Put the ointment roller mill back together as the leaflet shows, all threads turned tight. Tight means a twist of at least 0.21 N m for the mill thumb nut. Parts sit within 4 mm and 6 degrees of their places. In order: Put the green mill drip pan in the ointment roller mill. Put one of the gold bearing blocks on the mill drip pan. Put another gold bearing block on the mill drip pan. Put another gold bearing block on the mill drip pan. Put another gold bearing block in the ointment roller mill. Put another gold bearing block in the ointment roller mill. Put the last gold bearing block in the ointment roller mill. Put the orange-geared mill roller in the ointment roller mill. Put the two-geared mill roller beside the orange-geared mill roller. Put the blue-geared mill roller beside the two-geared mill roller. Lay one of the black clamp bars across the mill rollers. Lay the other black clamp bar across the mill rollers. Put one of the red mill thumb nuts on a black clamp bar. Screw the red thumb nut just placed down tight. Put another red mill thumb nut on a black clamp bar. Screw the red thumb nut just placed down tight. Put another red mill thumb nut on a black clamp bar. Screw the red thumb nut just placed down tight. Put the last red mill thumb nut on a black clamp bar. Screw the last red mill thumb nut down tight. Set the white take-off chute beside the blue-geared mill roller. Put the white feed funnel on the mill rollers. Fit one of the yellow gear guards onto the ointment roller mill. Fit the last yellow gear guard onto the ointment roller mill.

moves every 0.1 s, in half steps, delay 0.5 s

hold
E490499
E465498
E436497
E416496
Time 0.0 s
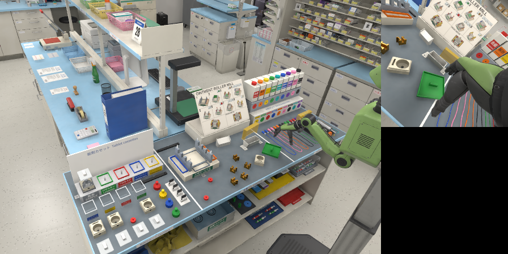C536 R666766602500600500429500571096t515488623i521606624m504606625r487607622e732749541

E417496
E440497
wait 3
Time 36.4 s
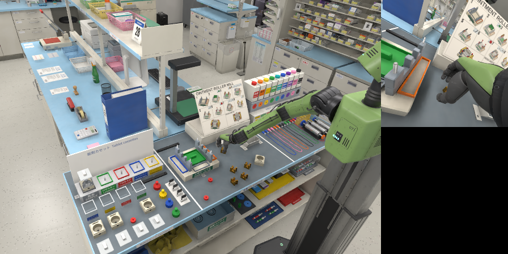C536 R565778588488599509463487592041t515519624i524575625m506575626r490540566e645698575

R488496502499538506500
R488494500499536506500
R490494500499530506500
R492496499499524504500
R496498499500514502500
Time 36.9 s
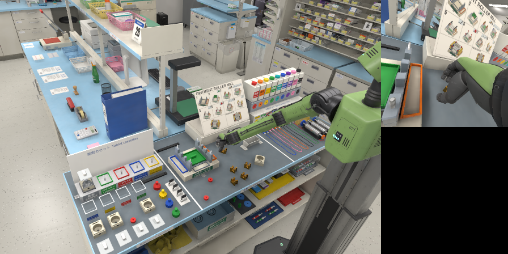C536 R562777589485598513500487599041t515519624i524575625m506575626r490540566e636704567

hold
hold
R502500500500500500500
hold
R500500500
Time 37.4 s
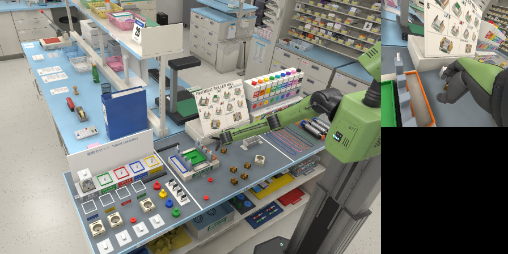C536 R559776590484597516527489596041t515519624i524575625m506575626r490540566e629706561

B498500495
B493500483
B488500469
R505498503 B486500465
B490500475
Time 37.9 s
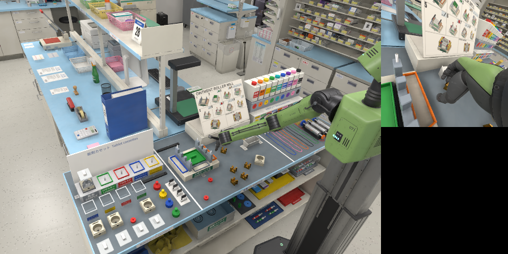C536 R559776590484597516529489595041t515519624i524575625m506575626r490540566e629706561

hold
hold
hold
B500500499
hold
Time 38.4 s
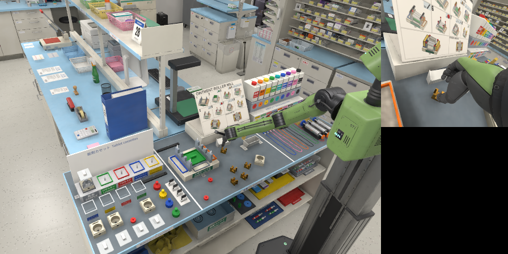C536 R573776602486597518536489592041t515519624i524575625m506575626r490540566e638706567

R507498504
R502500501
hold
R498508499
R501522504496500501500
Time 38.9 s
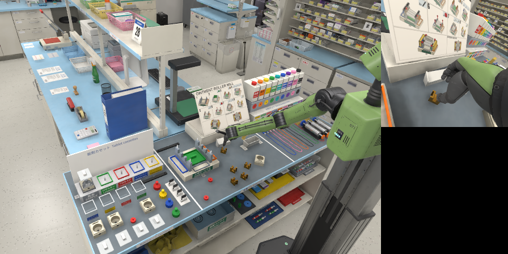C536 R574776603486597518537488592041t515519624i524575625m506575626r490540566e641706568

R504538505494500502500
R504554505490500503500
R501562502490500501500
R498560501490500501500
R500548500490500503500
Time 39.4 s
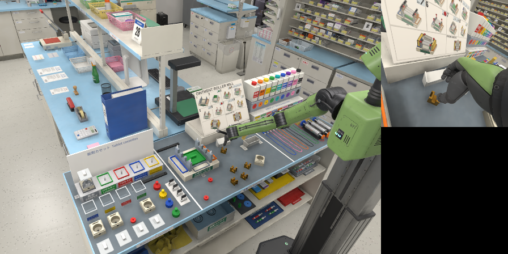C536 R574778603486597517537489592041t515519624i524575625m506575626r490540566e641706568

R502536499492500502500
R502522501
R500510500
hold
hold
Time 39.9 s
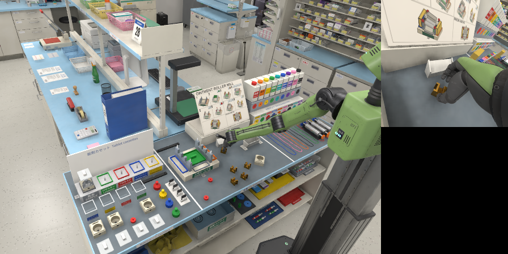C536 R575792604485598509538498593041t515519624i524575625m506575626r490540566e636709562

Rt500508500i500493500m500493500
Rt500512500i500488500m500488500
Rt500506500i500488500
Rt500496500i500488500m500488500
Rt500503499i500500499m500501500r500500499
Rt501513497i499500499m500500499r500500497
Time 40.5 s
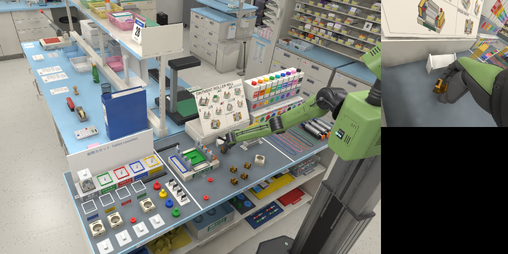C536 R575796604484598506537500593041t515519624i524575625m506575625r490540566e633709559

Rt502524493i499499498m500500498
Ri499494498m500496498r500500497
Rt501518495i499490497m500492498r500500497
Rt501516496
Rt500510498i499492498m500494499r500500497
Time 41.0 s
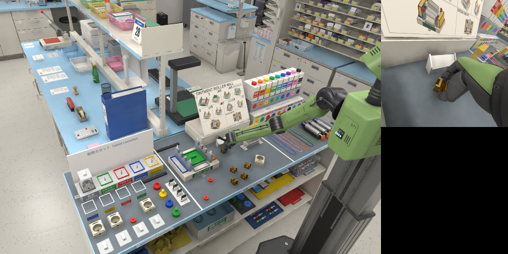C536 R575796604484598506537501593023t515524624i524562625m506563625r490540566e633709559

Rt501513496m499494498r500500497
Rt501516495i498492498m499494498
R500496500t501519494i498491497m499493497r500501497
R500484500504500499500t501519494i498490497m500492497
R498468501506502498500t501513496i499492498m500494498r500501498
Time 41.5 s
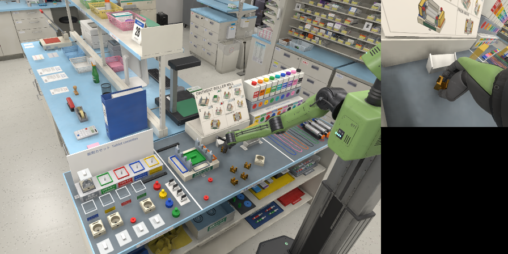C536 R575796604484598506538501593020t515530624i524564625m507565624r490540562e633709559

R500458500508504498500i499493498r500501499
R493448496508510498500t501514496r500501499
R477442492506522498500t501516496i499492498m500493498r500501499
R462436490502532501500t502518494i499490497m500492497r500501499
R460434492502536499500t502519494
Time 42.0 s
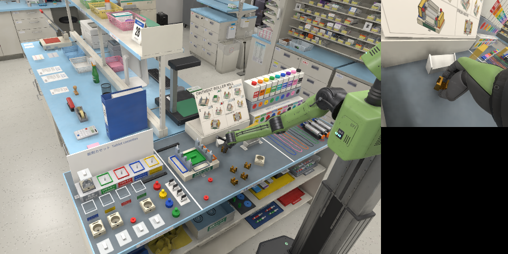C536 R575794604485599508538499593020t515529624i523564625m506564624r490541557e635709561

R464428498502536499500m499491497
R469422500502536499500
R473422499502536501500
R476420496501536502500
R479418498500536500500
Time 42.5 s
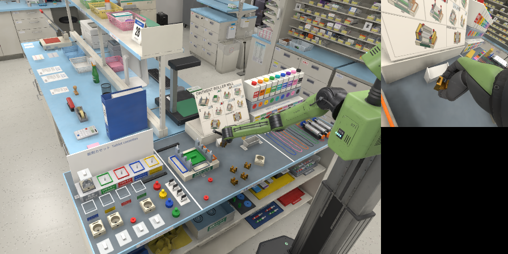C536 R571781603487598514551494586020t515529624i523564625m507565625r490543556e631706561

R480416502498536501500
R485424504498532501500
R491434507498528501500
R498452507498520501500
R501476504
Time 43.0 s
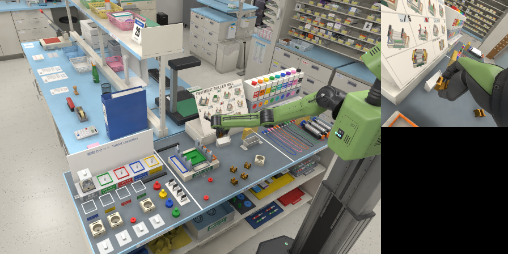C536 R562759603493598520579493561020t515529624i524564625m506564625r490543555e613695559

hold
hold
hold
B501500505
B504500518
